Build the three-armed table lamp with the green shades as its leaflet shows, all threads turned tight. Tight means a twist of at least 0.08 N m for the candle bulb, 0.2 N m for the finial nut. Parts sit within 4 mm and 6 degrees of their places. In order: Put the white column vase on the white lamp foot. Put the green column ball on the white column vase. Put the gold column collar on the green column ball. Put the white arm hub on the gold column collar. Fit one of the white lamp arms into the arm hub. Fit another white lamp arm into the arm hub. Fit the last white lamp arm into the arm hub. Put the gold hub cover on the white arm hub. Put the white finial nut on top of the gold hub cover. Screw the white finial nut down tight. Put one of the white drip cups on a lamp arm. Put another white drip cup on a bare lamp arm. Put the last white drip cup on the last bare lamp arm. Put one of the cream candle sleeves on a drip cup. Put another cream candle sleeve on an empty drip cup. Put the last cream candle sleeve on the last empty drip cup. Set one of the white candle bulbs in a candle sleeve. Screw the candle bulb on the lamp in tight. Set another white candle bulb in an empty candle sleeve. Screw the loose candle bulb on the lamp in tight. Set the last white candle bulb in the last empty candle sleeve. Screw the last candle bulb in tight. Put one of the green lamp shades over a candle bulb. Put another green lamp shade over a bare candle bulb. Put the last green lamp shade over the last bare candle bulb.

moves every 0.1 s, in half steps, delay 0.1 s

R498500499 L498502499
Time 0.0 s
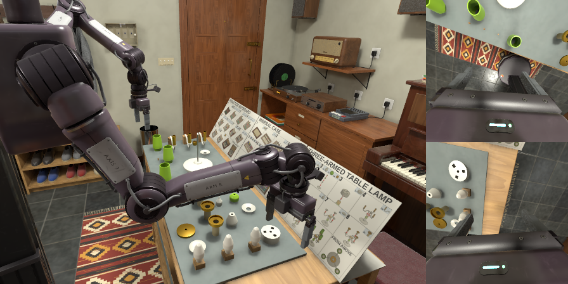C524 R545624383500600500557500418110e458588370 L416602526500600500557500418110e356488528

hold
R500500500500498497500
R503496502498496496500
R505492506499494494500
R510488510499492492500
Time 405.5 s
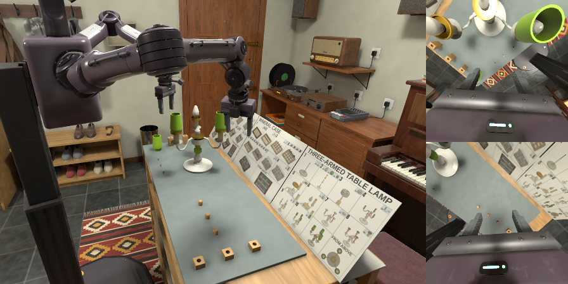C524 R519586465508598519591501458068e466511394 L436600567500600500456500410076e370501588

L456560572e456552540
L456562572e459552534
L457564571e461552528
L459566569e462548523
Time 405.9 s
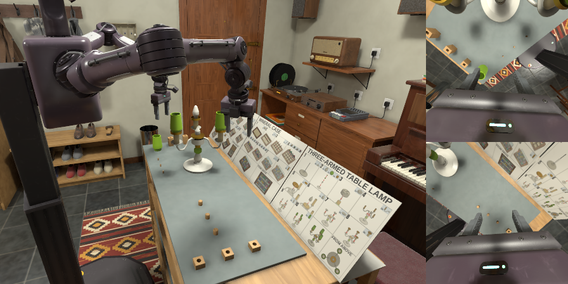C524 R519586465508598519591501458068e466512394 L427613583500600500456500410076e361513596

L458568566e468550518
L461568563e468548515
L462572562
L464574559e481544508
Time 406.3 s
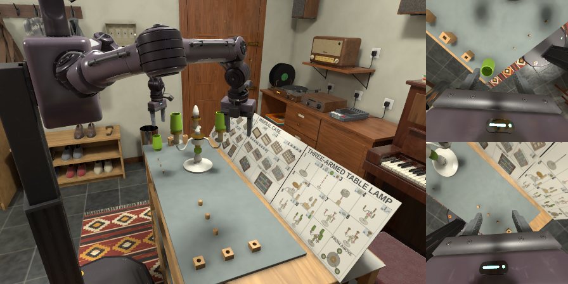C524 R519586465508598519591501458068e466511394 L418629598499600500456500410076e354523599

L471572551
L474568540
L484556523
L493540509
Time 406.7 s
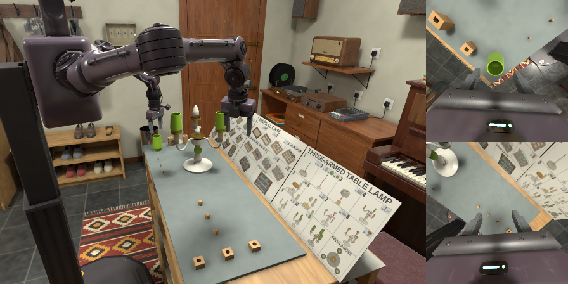C524 R519586465508598519591501458068e466511394 L413643607499600500456500410076e353531599

L498520503500498497500
hold
hold
hold
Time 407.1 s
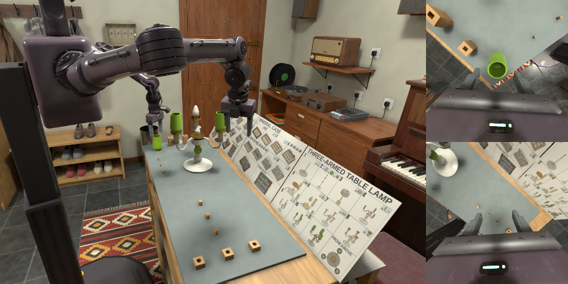C524 R519586465508598519591501458068e466511394 L413646607500600500457500410076e353533599

hold
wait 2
L500502497
hold
hold
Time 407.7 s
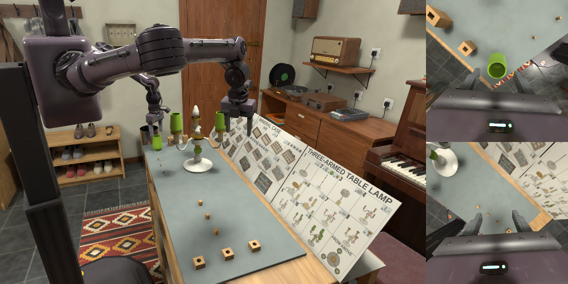C524 R519586465508598519591501458068e466511394 L413646607500600500457500410076e353533599

hold
L497524500502502501500
L497548500
L497554500
L498544499
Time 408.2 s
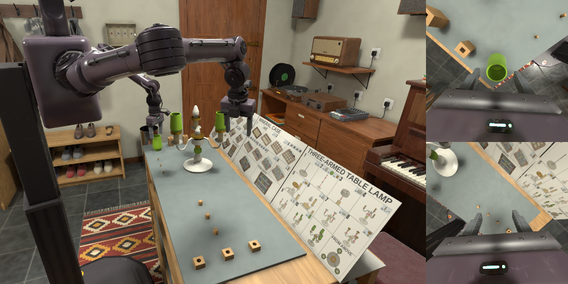C524 R519586465508598519591501458068e466511394 L413653607500600500456500410076e356537599

L498526499
hold
hold
L497500500500500500460
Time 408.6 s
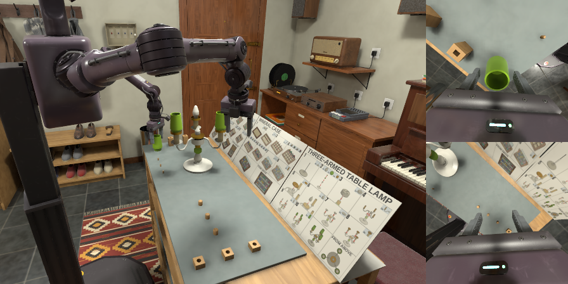C524 R519586465508598519591501458068e466511394 L413657607500600500456500410076e357539598

L498502499500500500460
L498502499500500500460
hold
hold
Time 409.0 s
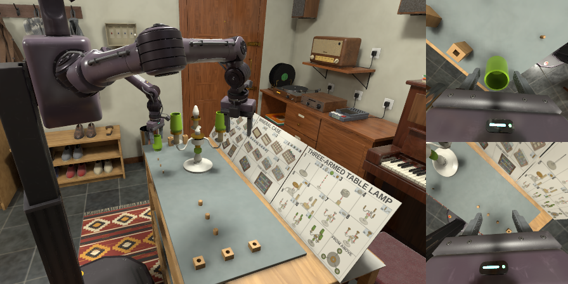C524 R519586465508598519591501458068e466511394 L413657607500600500456500410070e357539598

L497500500500500500460
L498500499500500500460
L498500499500500500490
L498498499500500500490
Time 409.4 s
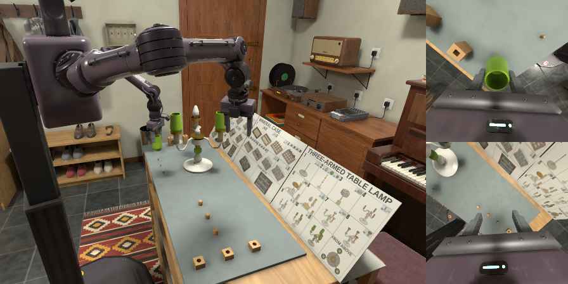C524 R519586465508598519591501458068e466511394 L413657607499600500456500410051e357539598

L500480500500500500490
L501458498
L509436495e495462504
L516420492e499456504
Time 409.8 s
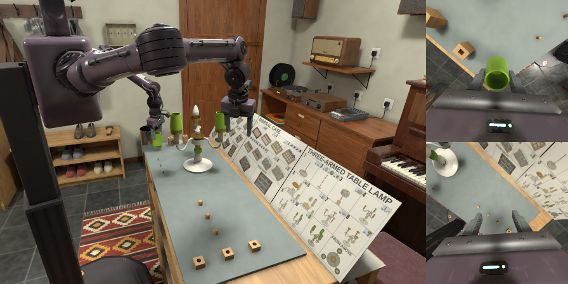C524 R519586465508598519591501458068e466511394 L414648607500600500456500410051e355534599

L527410488500500500500e503456500
L537408485
L542410485
L546412483
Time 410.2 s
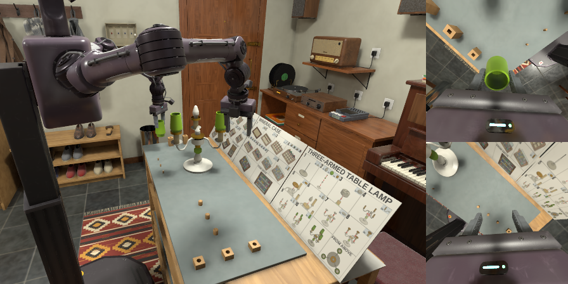C524 R519586465508598519591501458068e466511394 L422628604500600500456500410051e356525599

L549414483
L553416481
L554418479e552462479
L557420479e558450471
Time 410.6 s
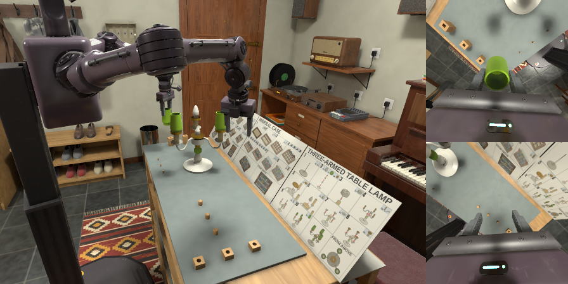C524 R519586465508598519591501458068e466511394 L434609600500600500457500410051e363518596

L560422478e561446464
L560424478e564446456
L563426478e565448449
L566428478e570452440
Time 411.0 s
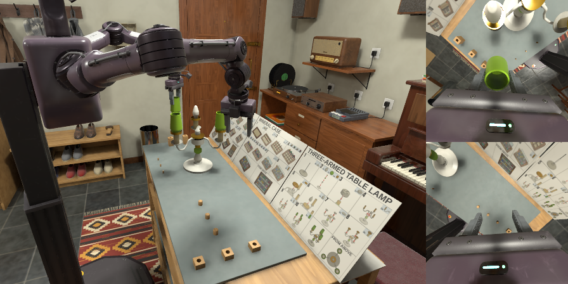C524 R519586465508598519591501458068e466511394 L448591596499600500457500410051e376506587

L566432478e573460433
L570434476e577470423
L570442476e585484414
L567458476e587504408
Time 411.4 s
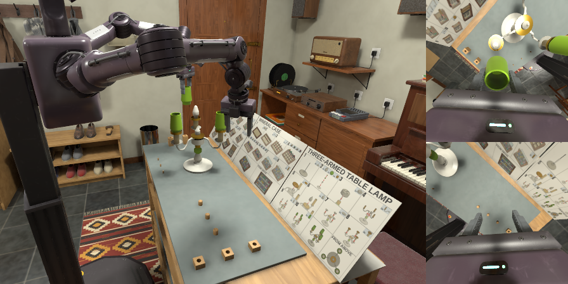C524 R519586465508598519591501458068e466511394 L465577590499600500456500410051e392498572

L552488482
L533516487501500498500
L510528497
L494526501
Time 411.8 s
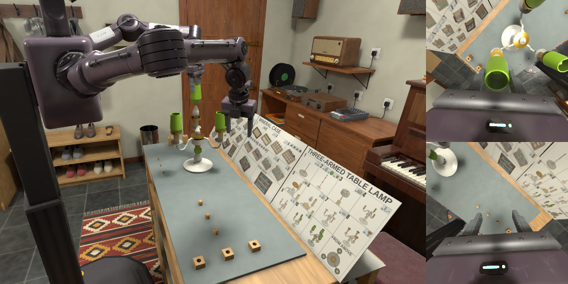C524 R519586465508598519591501458068e466511394 L474577587499600501456500410051e401503562

L490516500
L491508498
hold
hold
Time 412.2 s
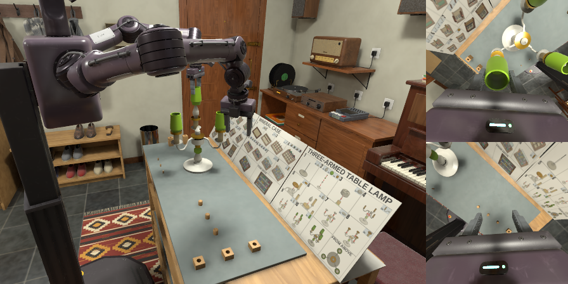C524 R519586465508598519591501458068e466511394 L474579588500600501457500410051e401503563

hold
hold
L490502503
L486504502
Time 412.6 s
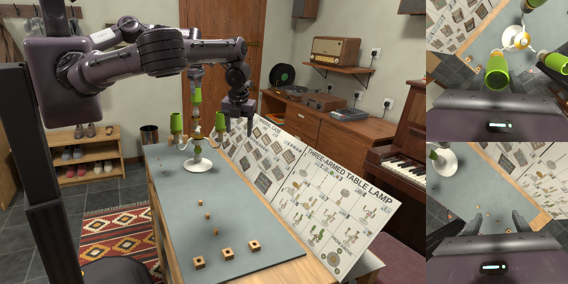C524 R519586465508598519591501458068e466511394 L474579588500600501456500410051e401503563

L486504502
L490502500
hold
hold
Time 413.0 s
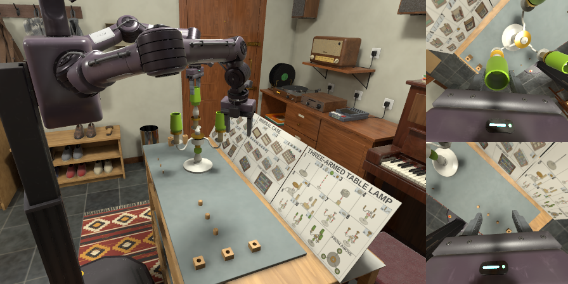C524 R519586465508598519591501458068e466511394 L473579588500600501457500410051e400503565

L494512501
L494524501
L494536501
L493546499
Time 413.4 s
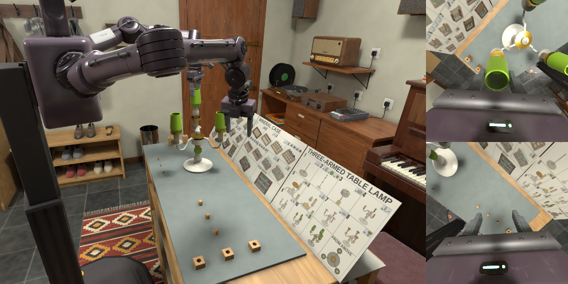C524 R519586465508598519591501458068e466511394 L473584588500600501456500410051e400505565

L493554499
L493556499
L493546499
L494534501
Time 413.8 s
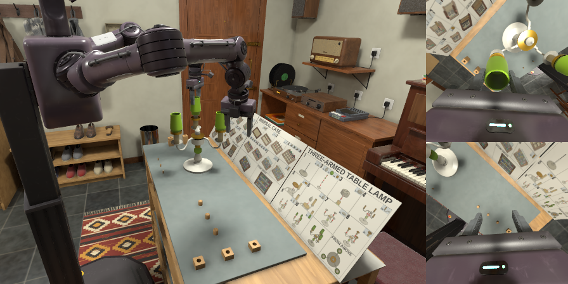C524 R519586465508598519591501458068e466511394 L473595588500600501456500410051e400511568

L494518501
hold
L494502498
hold
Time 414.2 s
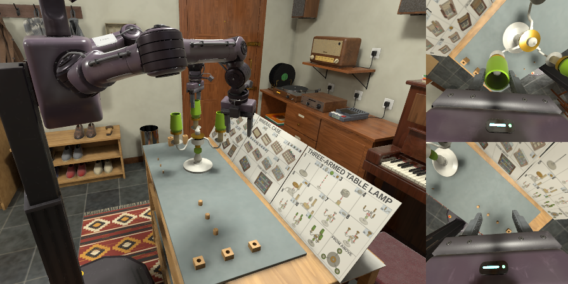C524 R519586465508598519591501458068e466511394 L473597588500600501457500410051e400512569

hold
L494504501
L494508501
L493508499
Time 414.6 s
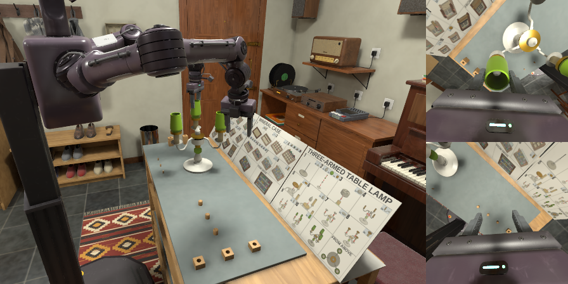C524 R519586465508598519591501458068e466511394 L473598588500600501457500410051e400512569

L493508499
L493510499
L494512498500500500517
L496508499
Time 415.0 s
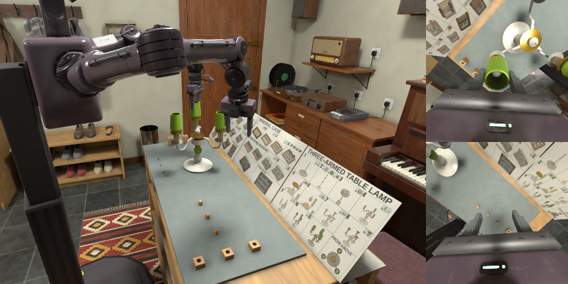C524 R519586465508598519591501458068e466511394 L473599588500600501457500410051e400513569

hold
hold
hold
hold
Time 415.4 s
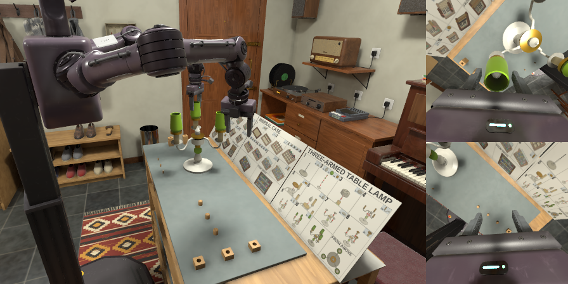C524 R519586465508598519591501458068e466511394 L473600588499600501456500410068e401514569

hold
hold
hold
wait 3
L496500499
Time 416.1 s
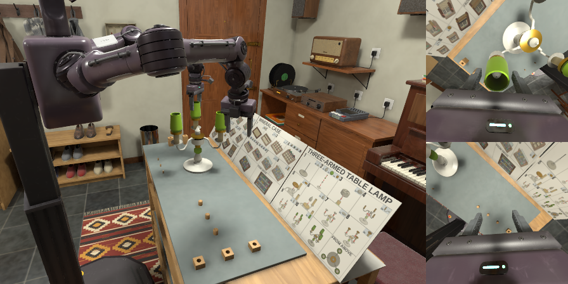C524 R519586465508598519591501458068e466511394 L473600588499600501457500410068e401513569

hold
hold
hold
L493480499
L493458499
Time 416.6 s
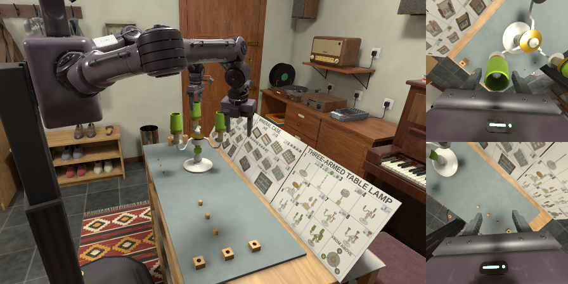C524 R519586465508598519591501458068e466511394 L473599588499600501456500410068e401513568

L489442501
L477440507500498500500
L449452523498490496500e456458534
L421470540496480492500
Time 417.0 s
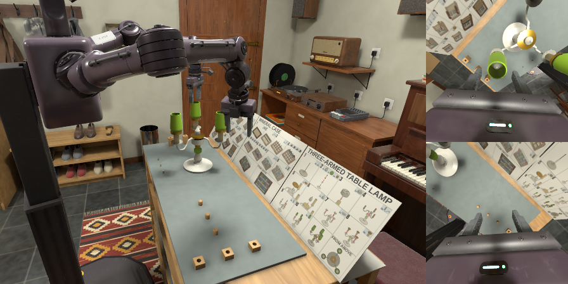C524 R519586465508598519591501458068e466511394 L471587589500600501458501409068e394504572

L405484550495476491500
L402490551496476489500
L405492547496476489500
L409494545497474490500e397502544
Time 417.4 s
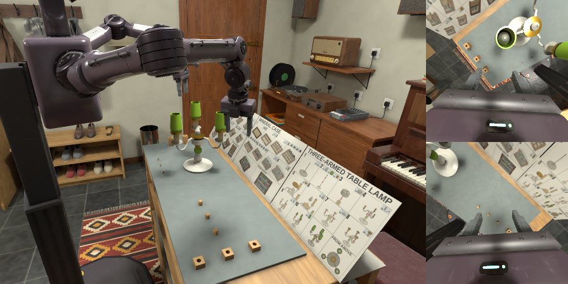C524 R519585466508598519591501458068e466511394 L451583600508600499475501403068e368502589

L409498545497474490500e397508534
L409502545499476489500e397518528
L414508545499478489500e406524520
L422512541499480492500
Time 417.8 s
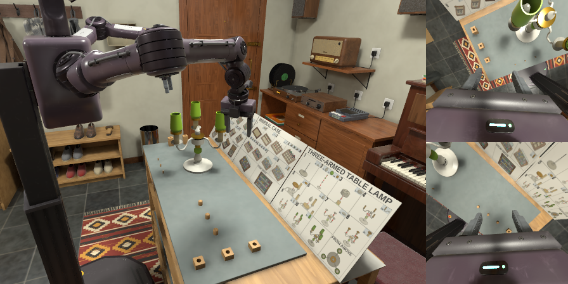C524 R519586465508598519591501458068e466511394 L431582610517599500494501400068e343506596

L444516530499488494500
L466518517500494497500
L484512508
hold
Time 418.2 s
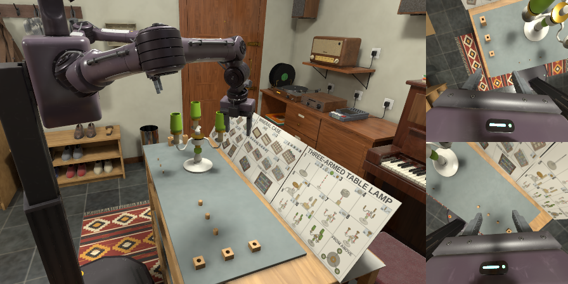C524 R518585465508598519591500458068e466511394 L420585616521598501502500400068e334510597

hold
hold
L497500498
hold
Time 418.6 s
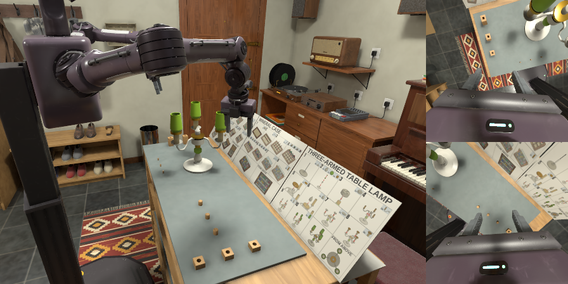C524 R519586465508598519591501458068e466511394 L420585616521598501502500400068e334510597

L498500499
L501500498
hold
hold
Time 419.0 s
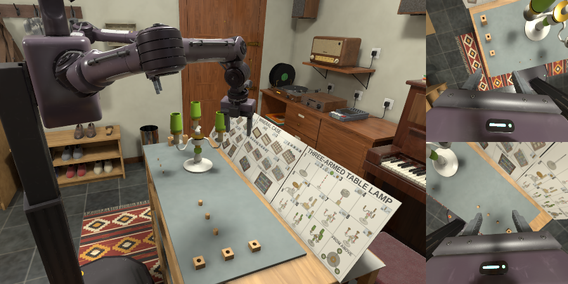C524 R519586465508598519591501458068e466511394 L421585616521598501502500400068e334510597

hold
hold
hold
hold
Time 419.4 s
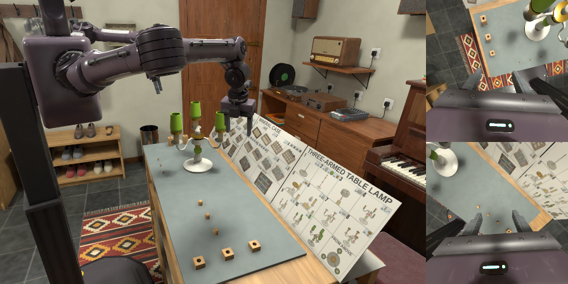C524 R519586465508598519591501458068e466511394 L421585616521598501502500400068e334510597

hold
hold
hold
hold
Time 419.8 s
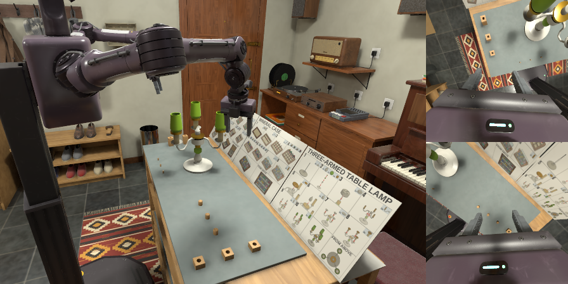C524 R519586465508598519591501458068e466511394 L421585616521598501502500400068e334510597

done
